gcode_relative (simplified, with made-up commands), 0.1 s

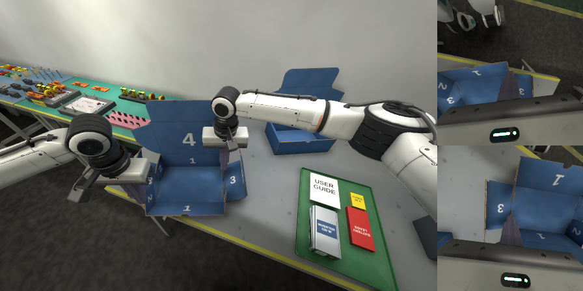R 489 -21 91, 1 0 -100, 0 100 0, 0. L 361 227 105, 0 0 -100, 0 100 0, 0. Base. Head 0 47. Camera 147 -1 562, 68 0 -73, -1 -100 0

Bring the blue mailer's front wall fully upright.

T2 G91 G1 X11.3 Y0.1 Z-0.1
